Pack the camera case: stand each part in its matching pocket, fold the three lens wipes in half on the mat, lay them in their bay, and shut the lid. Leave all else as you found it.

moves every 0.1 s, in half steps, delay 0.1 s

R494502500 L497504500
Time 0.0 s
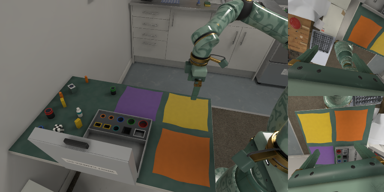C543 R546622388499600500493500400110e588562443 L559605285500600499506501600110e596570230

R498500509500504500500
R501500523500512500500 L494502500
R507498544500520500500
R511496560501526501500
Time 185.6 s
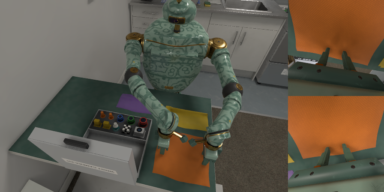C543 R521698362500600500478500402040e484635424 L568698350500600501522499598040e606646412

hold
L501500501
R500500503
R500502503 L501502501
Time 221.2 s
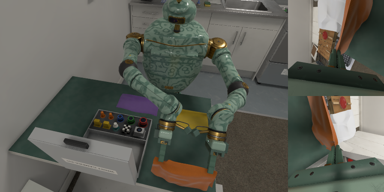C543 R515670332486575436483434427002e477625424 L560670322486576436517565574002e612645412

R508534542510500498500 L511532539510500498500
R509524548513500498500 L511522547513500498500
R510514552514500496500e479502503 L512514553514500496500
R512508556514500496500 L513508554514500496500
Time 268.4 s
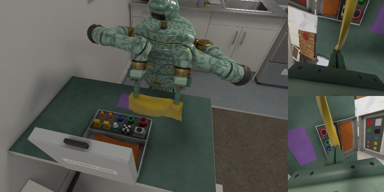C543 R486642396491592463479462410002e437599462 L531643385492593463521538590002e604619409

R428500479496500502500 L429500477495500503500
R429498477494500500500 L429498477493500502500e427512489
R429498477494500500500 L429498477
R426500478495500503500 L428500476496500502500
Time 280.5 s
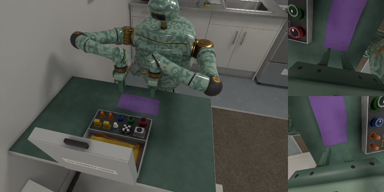C543 R467675448499600498478497403034e404619484 L512675438499600497522503598034e575633406

R517512547504500498500 L519512548507500498500
R510506525 L510506525
hold
hold
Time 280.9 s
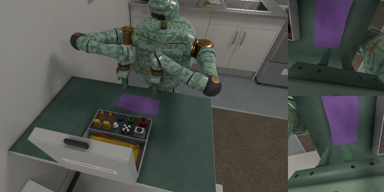C543 R469677454500600499478499403034e403620485 L514676444500600500522500598034e575634406

L501500501
R500502500 L501502501
R500510503 L500510503
R500520506 L502520504497500500500
R501530508499500501500 L503532505
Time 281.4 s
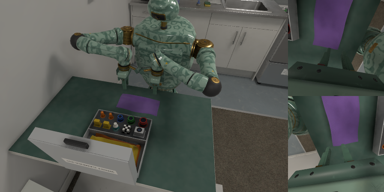C543 R469678454500600499478499403034e403621484 L514678444500600500522500598034e575635406

R501540508496500502500 L503542508496500502500
R502546510 L503548508494500500500
R501546508497500500500 L503550508e499546507
R500546506 L502548504e505552510
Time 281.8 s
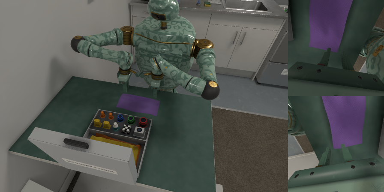C543 R469686456499600498478498403034e403626484 L515686446499600497522503598034e574641407

R502544504 L501548501
R501534501 L501538501
R500526503 L501526501
L501514501
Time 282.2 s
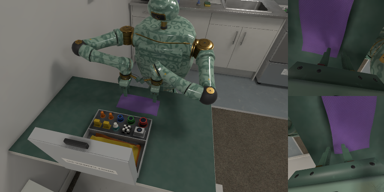C543 R470696457499600497478497403034e403631484 L515696446500600497522503598034e575651409

R500504500
hold
hold
hold
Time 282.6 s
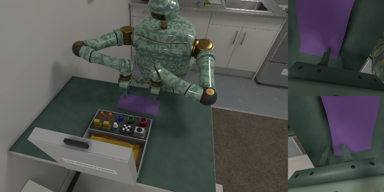C543 R469698457499600497478497403034e403632484 L515698446499600497522503598034e576652409

L500500500
R501502501 L500502500
hold
R500502500 L501502501
R500502500 L501504501
R500504503
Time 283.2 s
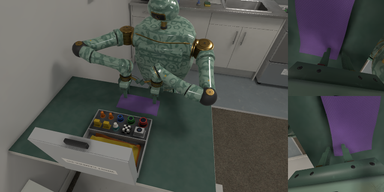C543 R469698457499600497478497403034e403633484 L515699446499600497522503598034e576653409

R501504501 L500502500
R500502500 L499504501
R500504500
hold
L500502500
R500502500
hold
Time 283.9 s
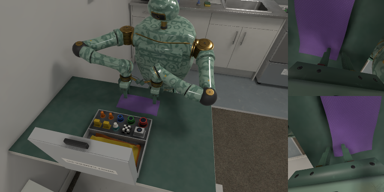C543 R469699457499600497478497403034e403633484 L515699446499600497522503598034e576653409

hold
R501502501500500500496 L499502501500500500496
hold
R500502503501500499496 L501502501500500500496
hold
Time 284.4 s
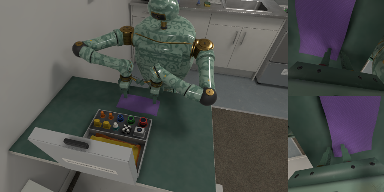C543 R470699456499600497478496403030e403633484 L515699446499600497522503598030e576653409

R500502503501500501496 L500502503500500500496
R500502503501500501500
R500502503501500499496 L500502503500502500496
hold
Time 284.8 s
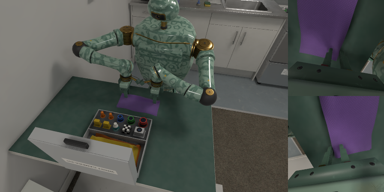C543 R470699457499600497478497403023e403633484 L515699446499600496522504598023e576653409

R500504500500500500496 L501504501501500501496
hold
R500502500500500500496 L500502500501500499496
hold
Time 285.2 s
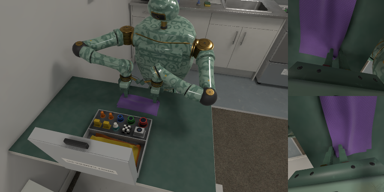C543 R470699457499600497478497403017e403633484 L515699446499600496522504597018e576653409

R500504500500500500496 L500504500500500500496
hold
R499502499501500501497 L501504499500500500496
L501502499
